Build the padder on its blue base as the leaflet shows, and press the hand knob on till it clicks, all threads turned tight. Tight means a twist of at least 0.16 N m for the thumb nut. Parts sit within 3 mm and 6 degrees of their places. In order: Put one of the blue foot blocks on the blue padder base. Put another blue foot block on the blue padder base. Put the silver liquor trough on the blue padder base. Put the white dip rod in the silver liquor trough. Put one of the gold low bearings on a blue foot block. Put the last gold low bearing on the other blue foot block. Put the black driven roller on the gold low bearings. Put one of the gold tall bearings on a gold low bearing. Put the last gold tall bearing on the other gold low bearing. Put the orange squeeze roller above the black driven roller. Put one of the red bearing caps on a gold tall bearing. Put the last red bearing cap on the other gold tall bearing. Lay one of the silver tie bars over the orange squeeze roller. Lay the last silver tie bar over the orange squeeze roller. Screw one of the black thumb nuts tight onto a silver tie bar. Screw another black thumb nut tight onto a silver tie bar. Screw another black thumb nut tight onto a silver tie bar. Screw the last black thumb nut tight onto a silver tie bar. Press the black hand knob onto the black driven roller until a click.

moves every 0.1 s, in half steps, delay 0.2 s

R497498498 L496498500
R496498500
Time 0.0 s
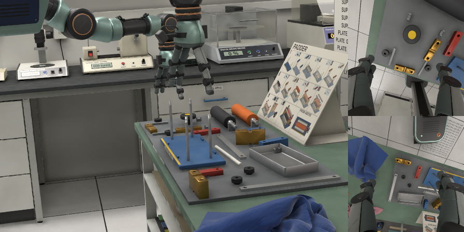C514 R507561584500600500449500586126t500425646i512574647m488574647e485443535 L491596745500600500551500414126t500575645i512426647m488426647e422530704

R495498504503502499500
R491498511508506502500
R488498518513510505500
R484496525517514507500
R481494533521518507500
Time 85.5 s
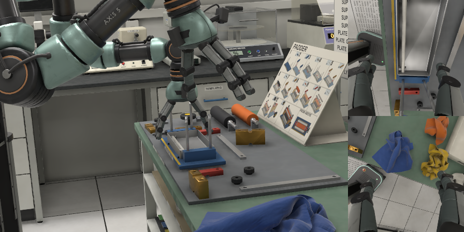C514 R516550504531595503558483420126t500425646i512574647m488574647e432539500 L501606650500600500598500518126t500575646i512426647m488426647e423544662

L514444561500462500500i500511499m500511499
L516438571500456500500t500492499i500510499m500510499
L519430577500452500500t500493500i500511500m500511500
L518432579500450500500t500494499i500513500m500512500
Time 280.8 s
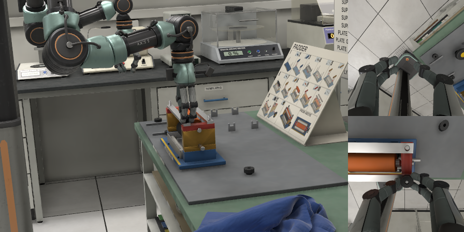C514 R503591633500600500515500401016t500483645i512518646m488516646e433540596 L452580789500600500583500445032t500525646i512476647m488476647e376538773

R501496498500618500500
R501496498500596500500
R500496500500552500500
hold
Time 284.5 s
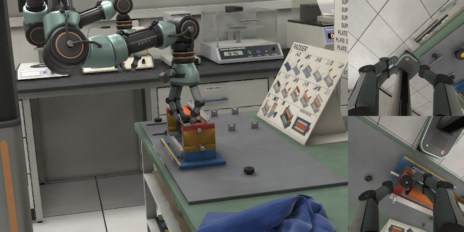C514 R504591632500600500429500571031t500475646i512524646m488524646e433539595 L452580789500600500583500445032t500525646i512476647m488476647e376538773

Rt500505500i500496500m500495500
R500498500
Rt500505500i500496500
Rt500505500i500496500m500495500
Rt500505500i500496500m500495500
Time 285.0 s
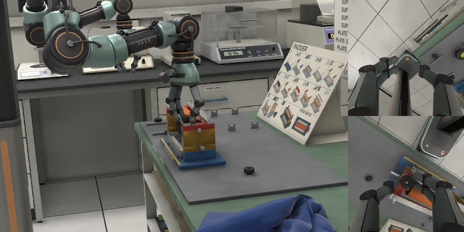C514 R504591632500600500430500571025t500479646i512522646m488521647e433539595 L452580789500600500583500445032t500525646i512476647m488476647e376538773

Rt500500499i500499500m500495500
Rt500505498i500497499m500497499
Rt500515494i500490497m500490496
Rt500524489i500483494m500484493
Rt500526488i500481493m500482492
R497498501500520500500i500481492m500481492
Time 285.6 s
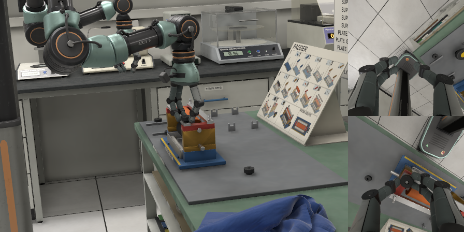C514 R504591632500600500430500571018t500482645i512519646m488517647e433539595 L452580789500600500583500445032t500525646i512476647m488476647e376538773

R496498500500560500500
R496498500500594500500
R496498500500604500500
R496498500500608500500
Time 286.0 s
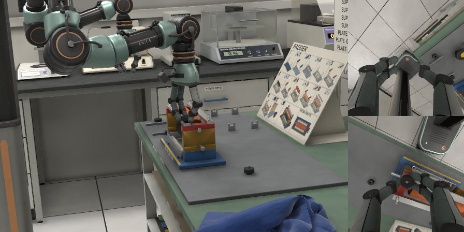C514 R504591632500600500445500584016t500483645i512518646m488516646e433539595 L452580789500600500583500445032t500525646i512476647m488476647e376538773

R495498502501608498500
R495498502501608498500
R495498502500608500500
R496498503500606500500
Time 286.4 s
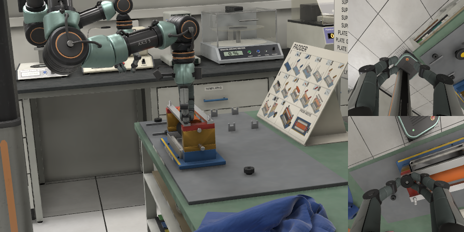C514 R503591632500600500519500598016t500483645i512518646m488516646e433539595 L452580789500600500583500445032t500525646i512476647m488476647e376538773

R495498504500608500500
R495498504500610500500
R498498503500608500500
R498496503500606500500
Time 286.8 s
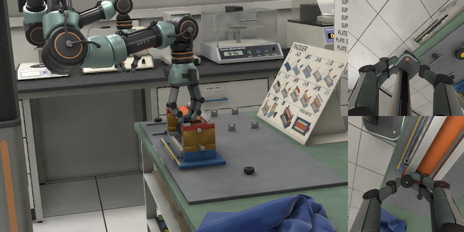C514 R503592632500600500583500556016t500483645i512518646m488516646e433539595 L452580789500600500583500445032t500525646i512476647m488476647e376538773

R498496503501608498500
R500498504501586498500
R500496504500548500500
hold
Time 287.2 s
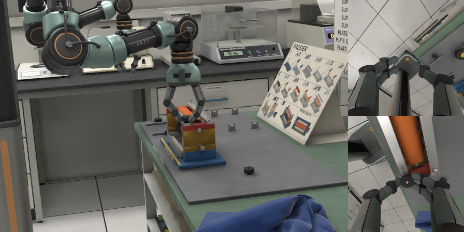C514 R503592632500600500596500473017t500483645i512518646m488516646e432539596 L452580789500600500583500445032t500525646i512476647m488476647e376538773

R501498503
hold
R499496502501522498500
R501496503501566498500
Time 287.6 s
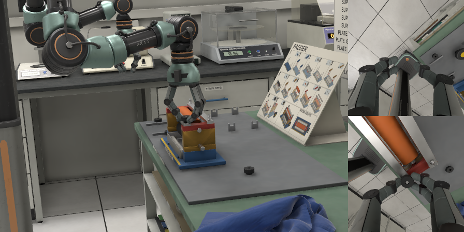C514 R503592632500600500592500461017t500483645i512518646m488517646e433540596 L452580789500600500583500445032t500525646i512476647m488476647e376538773

R501498503500602500500
R501498503500614500500
R500498500500598500500i500484494m500478491
R497496498500552500500i500487495m500475490
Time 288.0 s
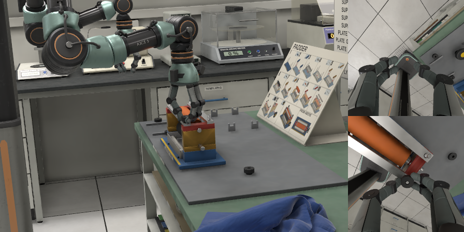C514 R503591633500600500570500428017t500484645i512516646m488519647e433540596 L452580789500600500583500445032t500525646i512476647m488476647e376538773

hold
hold
Rt500519491i500491496m500479492
Rt500507498i500496499m500492498
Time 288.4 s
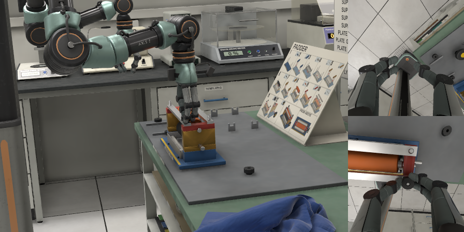C514 R504591633500600500533500406015t500484645i512513645m488520647e433540597 L452580789500600500583500445032t500525646i512476647m488476647e376538773

R493494496t500499500i500501500m500501500
R493488496t500498500i500502500m500502500
R493468496t500497500i500503500m500502500
R496448495t500497499i500504499m500503499
R508446490500488500500t500489500i500511500m500509500
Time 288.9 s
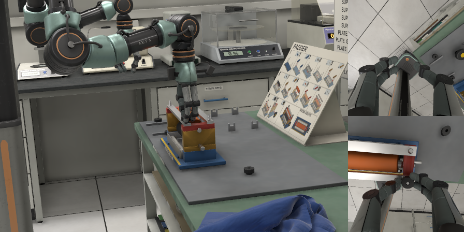C514 R504590633500600500532500405021t500482646i512517646m488522647e433540596 L452580789500600500583500445032t500525646i512476647m488476647e376538773

R522460485500474500500m500506499
R541480475500454500500
R557492463500438500500
R566496456500428500500
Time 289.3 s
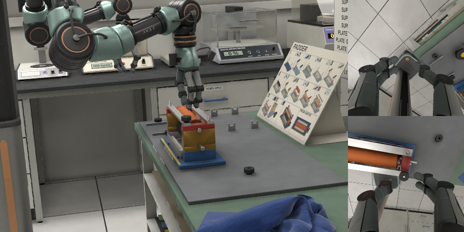C514 R506581631500600500544500410038t500472645i512526646m488529647e438537591 L452580789500600500583500445032t500525646i512476647m488476647e376538773

R566498456500426500500t500499500
R565498458500426500500
R562500459498428499500
R555506462499434497500
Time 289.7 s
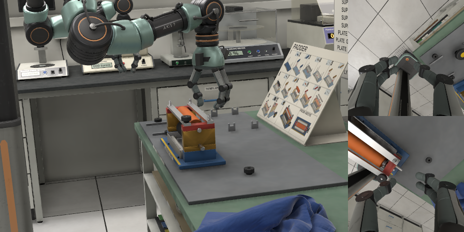C514 R521580622500600500583501444041t500470645i512528646m488529646e449532587 L452580789500600500583500445032t500525646i512476647m488476647e376538773

R548520467501444498500
R541548472500452500500
R536572477498458499500
R531580481499462497500
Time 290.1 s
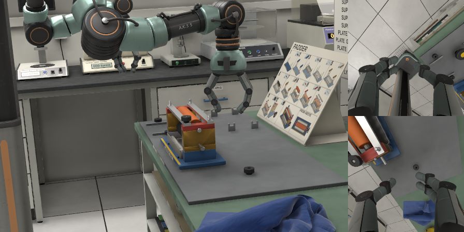C514 R533584615500600501599500485041t500470645i512528646m488529646e457529587 L452580789500600500583500445032t500525646i512476647m488476647e376538773

R525574484499468497500
R518558487498476499500
R512540491498484499500
R507524495501490498500
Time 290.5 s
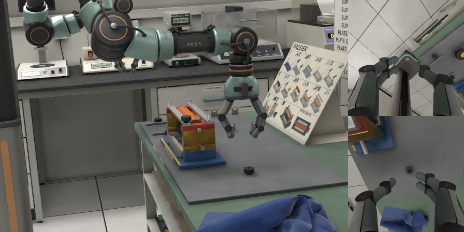C514 R539600611500600500599500511041t500470645i512528646m488529646e461532595 L452580789500600500583500445032t500525646i512476647m488476647e376538773

R503518495501492498500
R502510497
R501506498
R500500500500498500500
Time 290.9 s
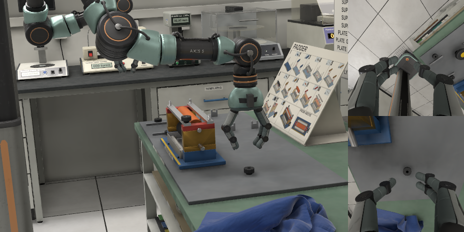C514 R541606610500600500598500519041t500470645i512528646m488529646e463532599 L452580789500600500583500445032t500525646i512476647m488476647e376538773

hold
R497498501
hold
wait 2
R498518499
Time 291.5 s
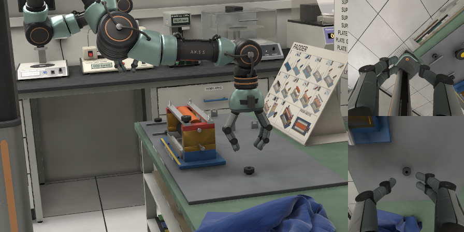C514 R542606610500600500598500520041t500470645i512528646m488529646e464532599 L452580789500600500583500445032t500525646i512476647m488476647e376538773

R498540499
R498556499
R498558499
R498546499
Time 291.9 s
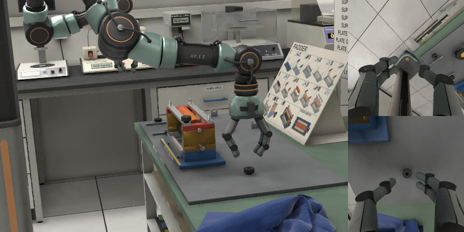C514 R541612610500600500598500520041t500470645i512528646m488529646e465533601 L452580789500600500583500445032t500525646i512476647m488476647e376538773

R498530499
R498516499
R497510501
hold
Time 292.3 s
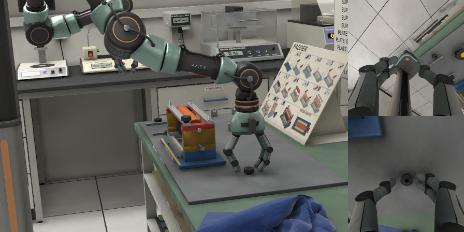C514 R542621609500600500598500520041t500470645i512528646m488529646e468533606 L452580789500600500583500445032t500525646i512476647m488476647e376538773

hold
R498498499
hold
Rt500504500i500497500m500496500
R498498499t500505500i500496500
Rt500505500m500495500
R500500500t500505500i500496500m500495500
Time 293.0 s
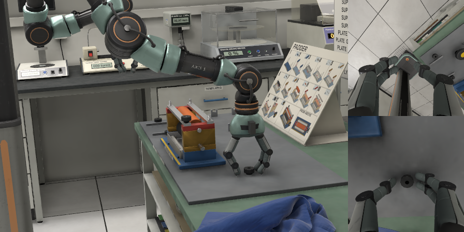C514 R542622609500600500598500520038t500472645i512527646m488528646e468533607 L452580789500600500583500445032t500525646i512476647m488476647e376538773

Rt500505500i500496500
Rt500505500m500495500
Rt500506500i500496501m500496501
R500500500t500506500i500496501m500496501
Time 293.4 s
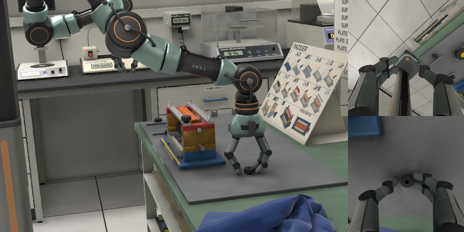C514 R542622609500600500598500520028t500476646i512522646m488522646e468533607 L452580789500600500583500445032t500525646i512476647m488476647e376538773

Rt500506499i500496500m500495500
Rt500506500i500494500m500494500
Rt500501500i500499500m500494500
Rt500505498i500496499m500496499
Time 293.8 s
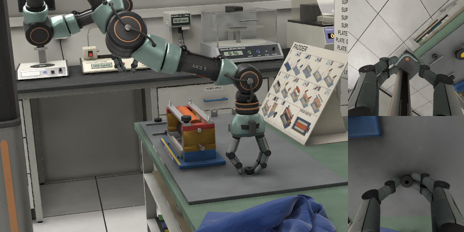C514 R542622609500600500598500520021t500480646i512519647m488518647e469533607 L452580789500600500583500445032t500525646i512476647m488476647e376538773

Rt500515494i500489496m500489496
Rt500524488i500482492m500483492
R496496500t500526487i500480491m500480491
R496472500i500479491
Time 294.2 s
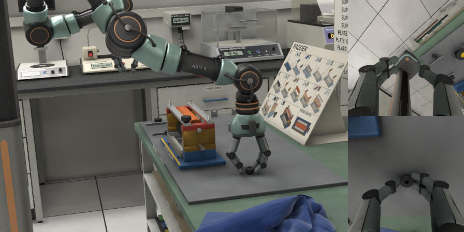C514 R542622609500600500598500520018t500482645i512518647m488517647e468533607 L452580789500600500583500445032t500525646i512476647m488476647e376538773

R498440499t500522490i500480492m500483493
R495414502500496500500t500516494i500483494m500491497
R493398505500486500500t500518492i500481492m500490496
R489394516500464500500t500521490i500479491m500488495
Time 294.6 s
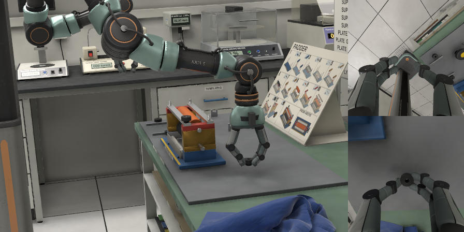C514 R542614609500600500598500520015t500484644i512519647m488513645e466533604 L452580789500600500583500445032t500525646i512476647m488476647e376538773

R483396527500442500500t500524488i500477490m500485494
R480400532499432502500
R479406534499430502500m500486494
R479430534499428502500
